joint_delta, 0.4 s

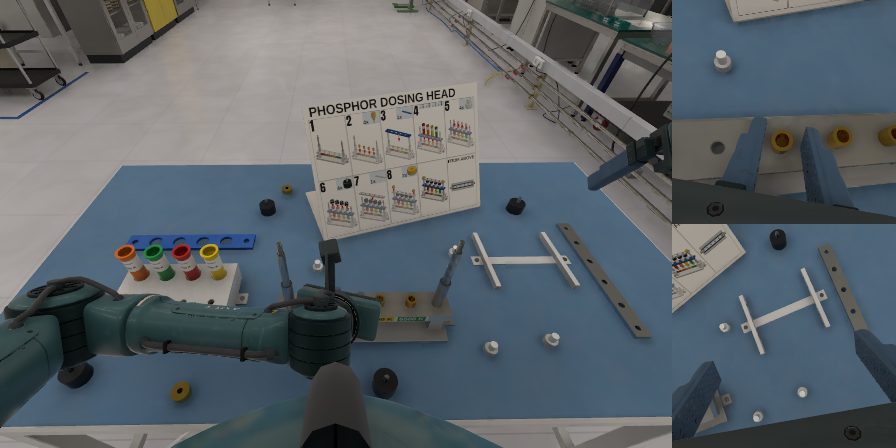R joints 39 81 -16 122 74 -92 -137, 432 -399 301, 49 -9 -87, -17 -99 0, 110. L joints 53 20 -89 121 9 -92 -99, 402 -20 93, 69 -17 -71, -24 -97 0, 30. Torso joints 417. Base. Head 0 45. Camera 111 0 548, 71 0 -70, 0 -100 0

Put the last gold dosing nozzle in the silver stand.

R500499500500499500500500 L497559510626501407529504 B500500500
